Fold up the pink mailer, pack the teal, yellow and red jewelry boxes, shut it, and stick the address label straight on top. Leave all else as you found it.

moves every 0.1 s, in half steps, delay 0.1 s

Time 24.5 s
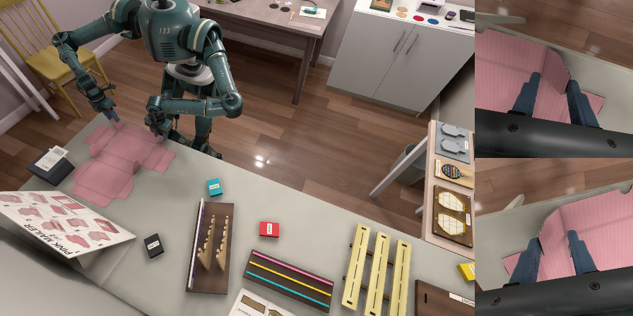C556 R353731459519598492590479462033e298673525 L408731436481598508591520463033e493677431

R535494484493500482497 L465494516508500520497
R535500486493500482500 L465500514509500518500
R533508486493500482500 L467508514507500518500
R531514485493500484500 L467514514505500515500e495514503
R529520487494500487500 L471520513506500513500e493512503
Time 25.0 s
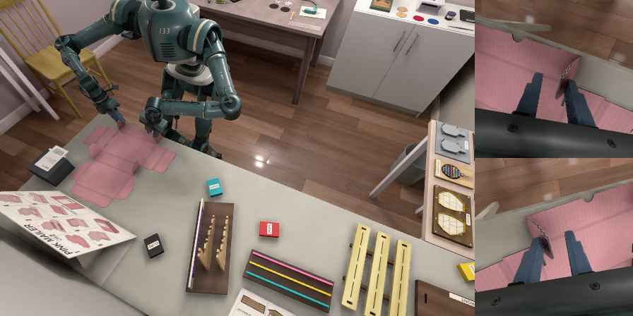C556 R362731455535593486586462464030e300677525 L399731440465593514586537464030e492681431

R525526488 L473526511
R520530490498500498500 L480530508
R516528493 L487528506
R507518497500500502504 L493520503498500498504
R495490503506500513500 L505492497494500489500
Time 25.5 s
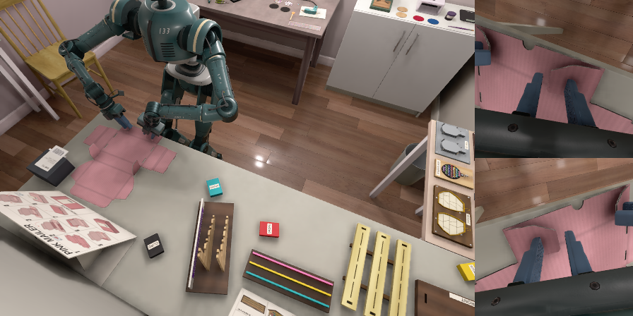C556 R368738453539591484584458465030e302681522 L393738442462591516584542465030e489685432

R482464509510500524508 L518464491490500478507
R465462514513500529500 L535460486489500472500
R453474514513500527512 L543472476489498472512
R446488484509500518500 L526488450492500480500
R441498454504500509500e506482481 L508498424496500491500
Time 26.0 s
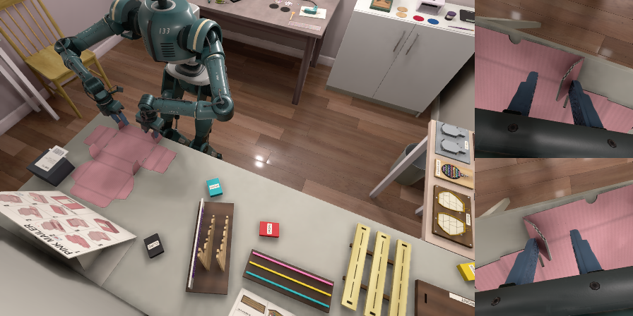C556 R361731455520598492590478463047e302674518 L399732439480598508590522463047e485679429

R427506456503500505500 L518506416499500496500
R411510473501500504500 L542510418499500496500
R401512494501500504500 L563512426497500495500e540482505
R403516506501500504500 L569516434497500495500
R413524508501500506500 L566522443499500496500
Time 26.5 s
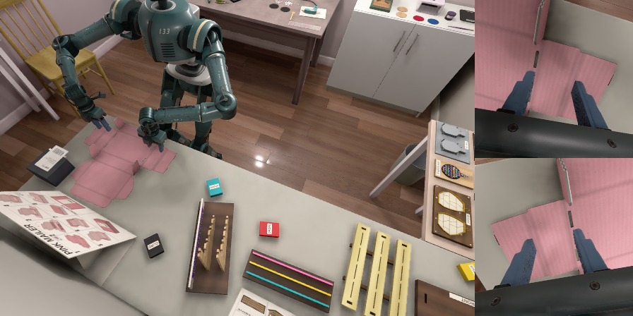C556 R337733447514599495591485462050e300672520 L411734416487599505591514462050e492675429

R428532507 L555530453499500496500
R457538504501500504500 L532538471
R486540501 L512542490499500496500
R500528500 L502526498498500498500
L500508500
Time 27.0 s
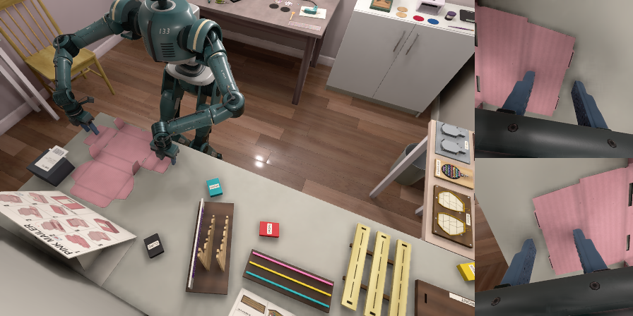C556 R324742448510599496592489462050e300675523 L421743408491599504592510462050e495677431

hold
hold
R505504495 L489504502
R512504488 L480504507500498500500
R519504483 L474504509
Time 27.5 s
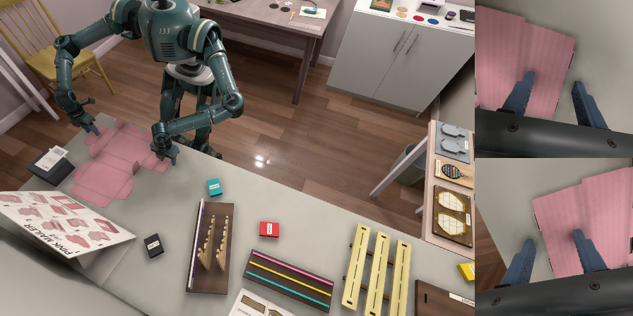C556 R324742448509600496592490462051e300675522 L420743408491600503592510462050e494677431

R519502483500498500500e510498481 L474502507
R517494487502498502500e508490481 L481494505499500496500
R510486492502500509500 L491486502496500491500
R511480494504500513500 L489478506494500489500
R515476495506498513500 L486476508494500487500
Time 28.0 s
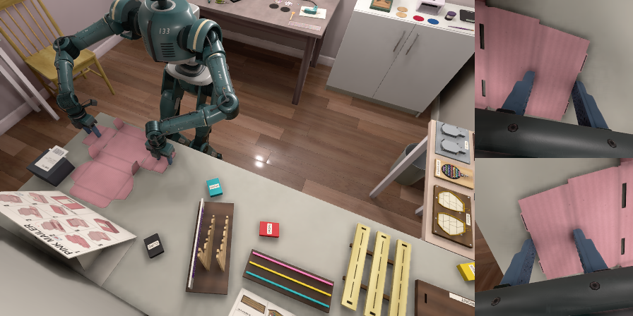C556 R326741446503600499592497462051e302672517 L416741409497600501593503463050e489676429

R520476493506498513500 L482478507495500485500
R522480492506500513500 L480478508495500485500
R524484490506500513500 L478482510494502487500
R520486493504500509500 L482486509496502491500
R495496503497498493500 L506496499503500507500
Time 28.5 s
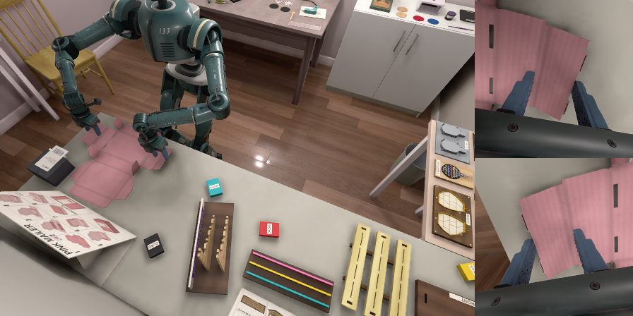C556 R329735445487599505591514462051e306669510 L414736410513599495592486463050e479674426

R471506513490498478500 L531506487510500524500
R469518515487500469500 L535518486513500531500
R476528510487500469500 L524530490513500531500
R487532504490502478500 L509532496510500522500
R498526500494502489500 L500526500506500511500
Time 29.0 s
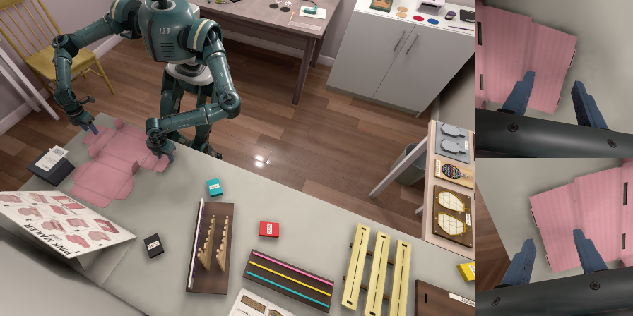C556 R323740447508600497592491462050e300674522 L420740407492600503592509463050e495677431

R515516495498500498500 L484516507502500502500e492504499
R528500489502500502500 L472502511498500498500e475498491
R533468486 L469468513e478490490
R527434487498500498500e498468487 L475434512500500502500e490478490
R535426486495498493500 L466426516502500509500
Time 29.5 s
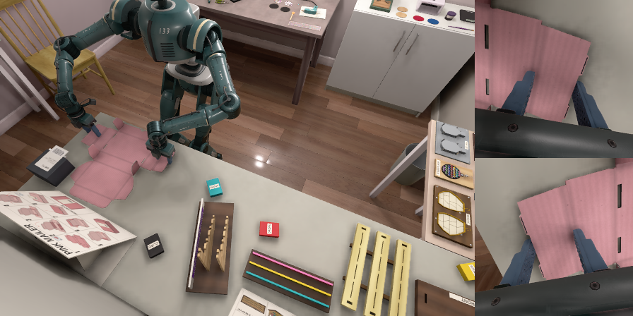C556 R328737445510599496592489462051e301671519 L415738409491599504592510463050e491675429

R535440486496500491500 L465440516504500509500
R537452485498500489500 L463452515504500509500
R542456483496500489500 L458456517504500509500
R544464482496500491500 L458462519504502509500
R542470481496500491500 L458470519504502511500
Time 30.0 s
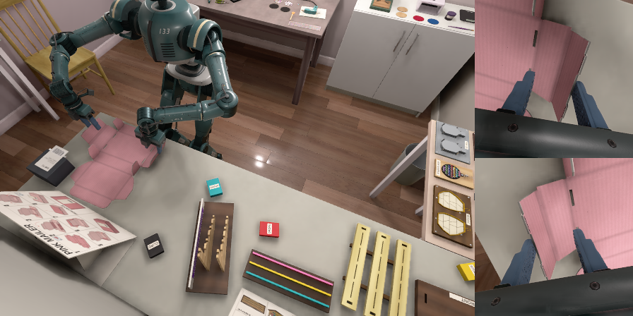C556 R337722441518598492591481462050e302668516 L405723413483598507591518463050e487672427

R542476481496500489500 L458476519504500511500
R544482482494500487500 L458482519506500513500
R540494483494500487500 L458494517506500513500
R535508484494500487500 L463508515506500513500
R529522487494500487500 L471522513506500513500
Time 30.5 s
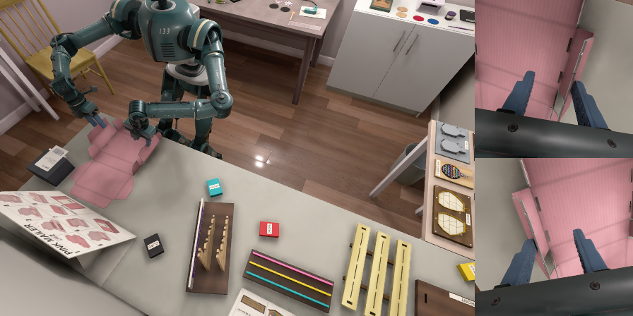C556 R348717437528595488588470464050e304669512 L394718418472595511588530464050e482673427

R520530490494500487500 L480530508506500513500
R516532493494500487500e501520506 L482534507506500513500e507518505
R509532496494500487500 L489532504506500511500
R480526508499500496500 L520524492503500505500
R449516521503500505500 L553516479499500496500
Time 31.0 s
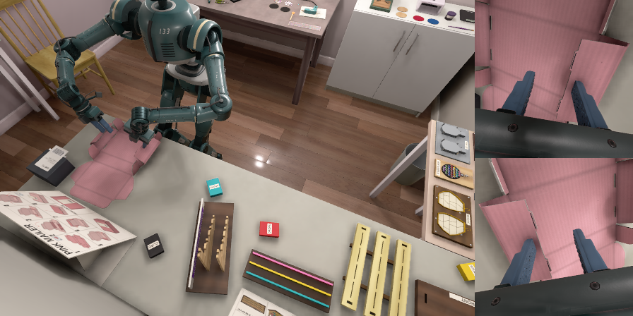C556 R353724435538591484584459465050e304674514 L390724420462591515584541465050e483677428

R432512528503500507500 L568512472497500493500
R429510530503500507500 L568510472498500491500
R445488524503496507500 L553490477495506493500
R467464514499490506500 L533468486495516495500
R482462509497480507500 L520464493493526497500
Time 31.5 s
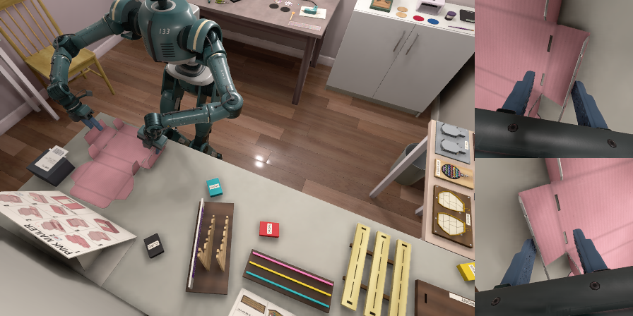C556 R336724442533593487587465467050e299672522 L406725413468594513585534461050e495675430

R489472506496472509500e500478492 L511474496489532494500
R495480507498468512500e499476494 L509478498489534494500
R498480510497468514500 L508478500489534494500
R502480511496468511500 L507480503487536493500
R502480511496468511500 L503478505487536493500
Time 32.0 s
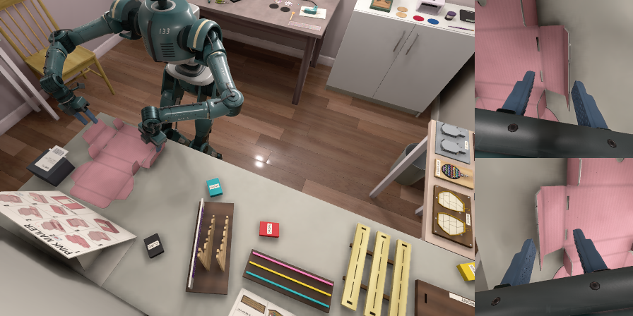C556 R334717444526596492596473493050e299667521 L409718412477597512570525433050e493671429

R504482513498468512500 L503480507489536494500
R508482514496468511500 L502480509489536494500e489480494
R510484514496468511500 L500480510489534494500
R511486516496470511500 L500480512489534494496
R512486514498470512500 L497482514487536493500
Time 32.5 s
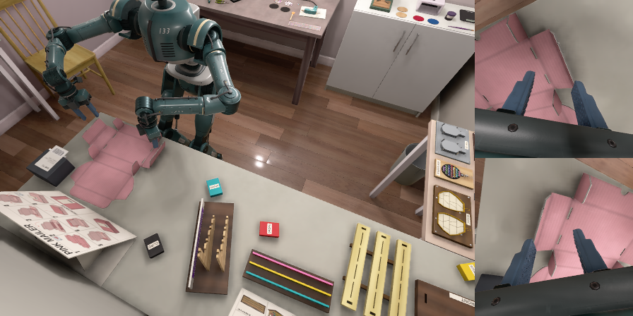C556 R336712448517598495596484524050e299663521 L410712415486599507545512411049e490667427

R512486514498468512540 L497482514487536493500
R514488515496468511540 L497482514489534494500
R511488516496468511540 L497484514491532494500
R511486516498468512540 L500490508493520495500
R512488514498472510540
